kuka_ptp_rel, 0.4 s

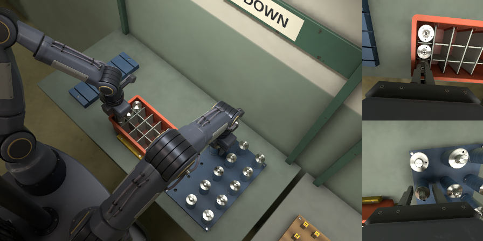R joints -9 43 -14 82 -13 56 7, 546 -221 58, 0 0 -100, 0 -100 0, 50. L joints 1 29 30 116 -39 56 54, 377 95 92, 0 0 -100, -1 -100 0, 9. Torso joints 511. Base. Camera 79 -458 1138, 37 32 -87, 69 -72 3

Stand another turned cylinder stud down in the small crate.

R: PTP_REL {A1 0.02, A2 0.05, A3 0.01, A4 -0.17, A5 0.02, A6 0.20, A7 -0.04}
R: GRIP(0.0)
L: PTP_REL {A1 -0.02, A2 0.06, A3 -0.05, A4 -0.02, A5 -0.08, A6 -0.01, A7 0.02}
L: GRIP(23.9)
